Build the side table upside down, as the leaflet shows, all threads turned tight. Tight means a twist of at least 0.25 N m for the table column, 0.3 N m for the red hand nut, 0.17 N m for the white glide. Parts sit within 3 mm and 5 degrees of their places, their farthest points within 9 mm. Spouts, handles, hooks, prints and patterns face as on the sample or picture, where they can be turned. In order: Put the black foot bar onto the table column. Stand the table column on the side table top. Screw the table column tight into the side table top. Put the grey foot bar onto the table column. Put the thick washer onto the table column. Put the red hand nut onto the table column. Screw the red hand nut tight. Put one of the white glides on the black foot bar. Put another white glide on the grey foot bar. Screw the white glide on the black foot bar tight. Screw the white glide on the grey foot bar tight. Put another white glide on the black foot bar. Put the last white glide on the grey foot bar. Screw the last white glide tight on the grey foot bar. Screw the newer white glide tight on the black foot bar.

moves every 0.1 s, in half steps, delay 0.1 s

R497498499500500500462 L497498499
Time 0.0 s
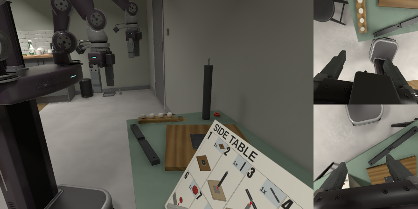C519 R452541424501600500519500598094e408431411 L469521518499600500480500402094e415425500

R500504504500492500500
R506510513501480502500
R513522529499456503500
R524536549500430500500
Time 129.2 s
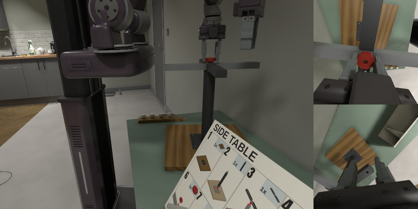C519 R566508393500600501443501418043e508413396 L553523449499600500406499535040e512416472

L497498499500618496500
L497498499500618496500
L497498499498614496500
L497498499499616498500
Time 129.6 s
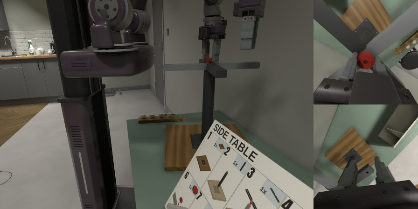C519 R566508393500600501443501418043e508414396 L553523449500600500465500594040e512415472

L497498499499616498500
L496498500499592498500
L496498500499546498500
L497498499499512498512
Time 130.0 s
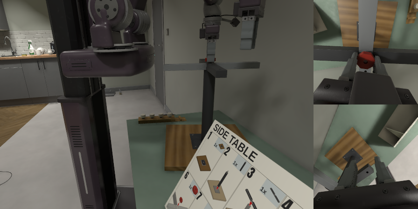C519 R566508393500600501443501418043e508414396 L553523449500600500527500596040e512415472

hold
hold
hold
L499500503500474500500
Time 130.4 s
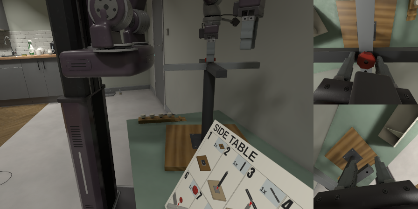C519 R566508393500600501443501418043e508414396 L553523448500600500527500596052e512415472

L499500503498428501500
L496498502498396501500
L496496502500386500500
L498498501500384500500
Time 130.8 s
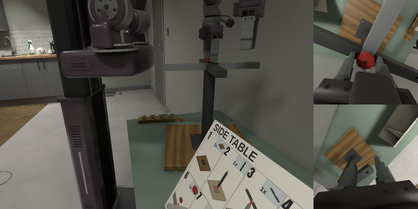C519 R566508393500600501443501418043e508414396 L553523449500600500463500593052e512415472

L498498501498384501500
L498500501498384501500
L498498501498384501500
L498498501500382500500
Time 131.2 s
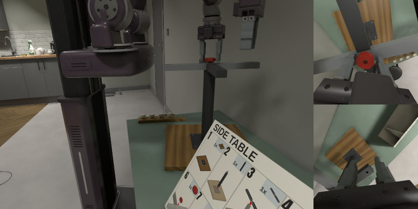C519 R566508393500600501443501418043e508414396 L553523449501600500405501533052e512415472

L498498501501384502500
L498500501498386501500
L498500501498382501500
L496498502498382501500
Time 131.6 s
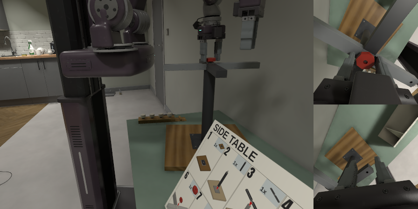C519 R566508393500600501443501418043e508414396 L553523449501600500414500449052e512415472

L498498501498384501500
L498498501498384501500
L498498501498384501500
L498498501498384501500
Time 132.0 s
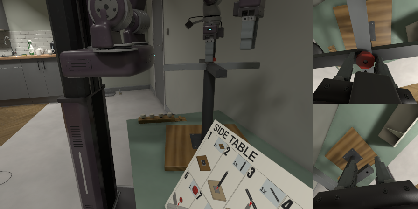C519 R566508393500600501443501418043e508414396 L553523449501600500481500402052e512415472

L498498501498384501500
L498498501498384501500
L498498501498384501500
L498500501501384502500
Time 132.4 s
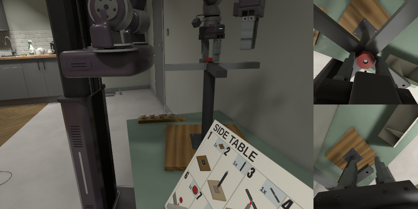C519 R566508393500600501443501418043e508414396 L553523449501600500562499421052e512415472

L498500501501382502500
L497498499498408501500
L497498499497454499500
hold
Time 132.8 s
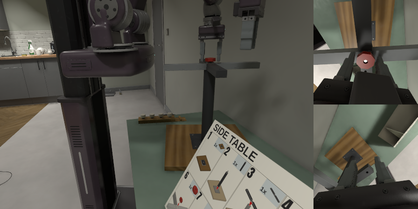C519 R566508393500600501443501418043e508414396 L553523449500600500596500473052e512415472

hold
hold
L498498501500500500484
hold
hold
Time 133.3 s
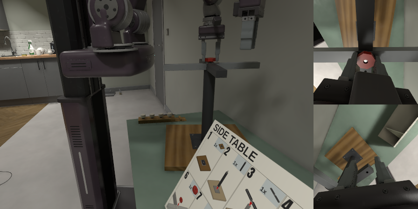C519 R566508393500600501443501418043e508414396 L553523449500600500596500474040e512415472

hold
L496498502502526499496
L496498502502572499500
L497498503502604499500
L499498503501614497500
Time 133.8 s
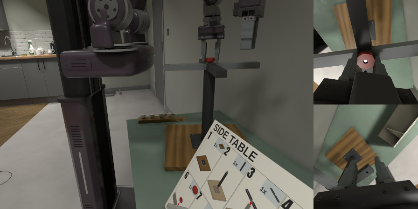C519 R566508393500600501443501418043e508414396 L553523449500600500582500443040e512415472

L498498501501614497500
L499498503501616497500
L499498503501614497500
L498498501501614497500
